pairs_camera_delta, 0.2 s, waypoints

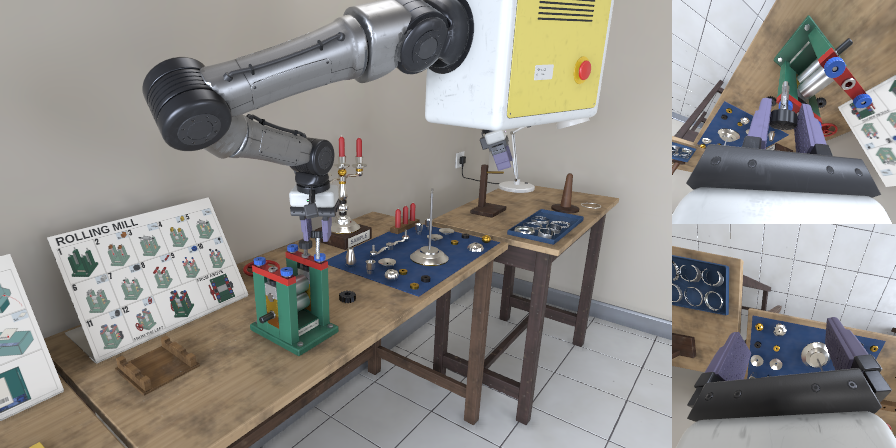R 519 -191 1457, 37 92 17, -37 31 -88, 94. L -40 19 1029, 6 91 41, -98 -3 20, 31. Base. Camera 625, -2 -95 -32

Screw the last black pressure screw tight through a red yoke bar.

R: position x=+0 y=+0 z=+0 rotation rx=+0.0 ry=+0.0 rz=-0.1 | L: position x=-46 y=-1 z=-17 rotation rx=+8.3 ry=+0.7 rz=-1.5 grip=-31 | base forward=+0 left=+0 turn_left=+0.0
